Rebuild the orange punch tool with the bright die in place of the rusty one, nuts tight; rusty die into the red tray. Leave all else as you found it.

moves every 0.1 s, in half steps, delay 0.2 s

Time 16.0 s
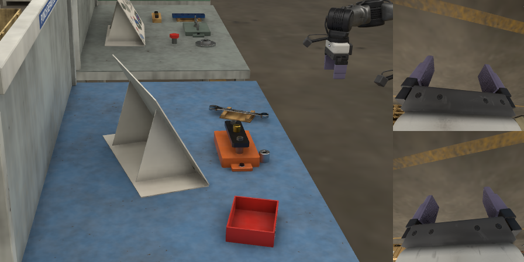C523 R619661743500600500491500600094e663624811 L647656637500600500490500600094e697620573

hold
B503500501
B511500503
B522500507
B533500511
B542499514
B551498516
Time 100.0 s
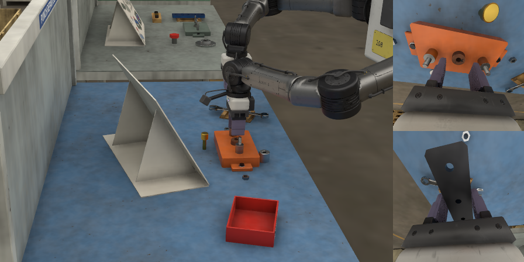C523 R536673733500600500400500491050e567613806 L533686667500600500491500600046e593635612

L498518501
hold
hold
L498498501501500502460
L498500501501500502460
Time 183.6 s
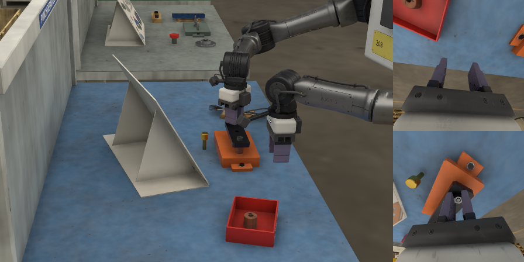C523 R532683683500600500581500559016e556637760 L554669594500600500492500600047e629623561

R498500501500504500500
R500500500500492500500
R502500499500452500500
R502500499500408500500e493478504
R500500500500386500500
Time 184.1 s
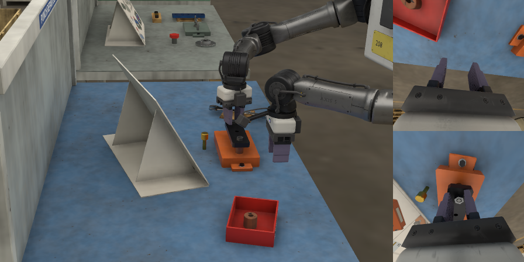C523 R532683683500600500589500546025e556637760 L554669594500600500492500600047e629623561

R498500501500382500500
R500500500500382500500
R500500500500380500500
R500500500500380500500e493476501
R500500500500382500500
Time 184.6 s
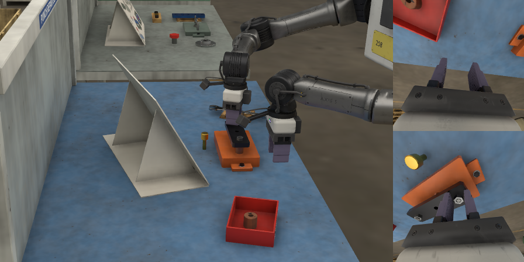C523 R532683683500600500517500599025e554633761 L554669594500600500492500600047e629623561

R500500500500382500500
R500500500500382500500
R500498500502380499500
R500500500502380499500e493480495
R499500498500382500500
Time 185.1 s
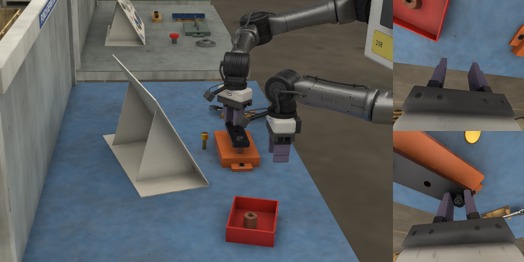C523 R532683683500600500414500551025e553628761 L554669594500600500492500600047e629623561

R500500500499382498500
R500498500500382500500
R500500500500380500500e496484498
R500500500500380500500
R500500500500382500500
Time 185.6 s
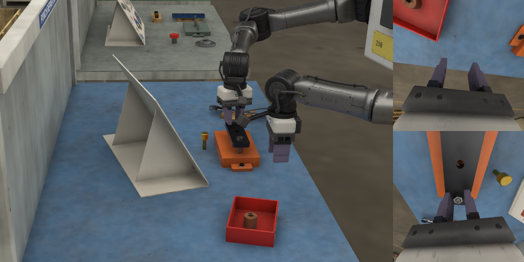C523 R531683683500600500415500448025e552624761 L554669594500600500492500600047e629623561

R500500500500382500500
R500500500500380500500e496484495
R500500500500380500500
R500498500500380500500
R501500502500382500500
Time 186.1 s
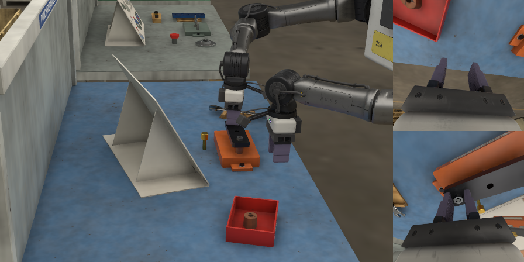C523 R532683683500600500508500400025e551620760 L554669594500600500492500600047e629623561

R500500500500390500475
R500500500500430500500
R500500500500472500500
R500500500
R500500500500502500500
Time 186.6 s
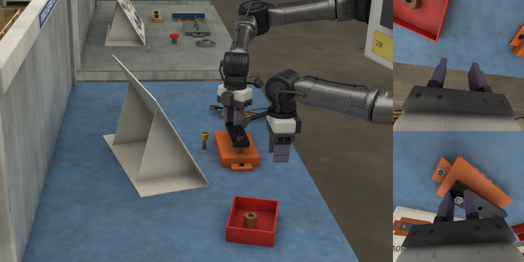C523 R532683683500600500580500441017e551619760 L554669594500600500492500600047e629623561

hold
hold
R500500500500548500500e499494498
R500500500500596500500
R500500500500616500500
